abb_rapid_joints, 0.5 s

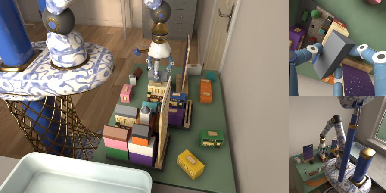R joints 4 25 4 124 -3 31 -80, 432 -8 167, 0 0 -100, 16 99 0, 49, tips 0 -37 146, 25 16 146, -25 16 146. Torso joints 585. Base. Camera 434 -728 649, -7 76 -65, 100 8 -1
MoveAbsJ [4.4,24.5,3.5,124.4,-2.5,31.0,-80.0], vmax, fine, tool0;
g_MoveTo 48.6;
Set_thumb [0.0,-37.4,146.1];
Set_index [25.1,15.8,145.6];
Set_middle [-25.2,15.8,145.6];
Set_torso [585.1];
Set_base [0.0,0.0,0.0];

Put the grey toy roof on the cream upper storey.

MoveAbsJ [4.6,25.7,3.2,124.3,-3.0,30.2,-80.1], vmax, fine, tool0;
g_MoveTo 33.6;
Set_thumb [0.0,-26.7,143.2];
Set_index [25.2,10.0,144.7];
Set_middle [-23.7,9.1,144.1];
Set_base [-0.1,-0.1,0.0];
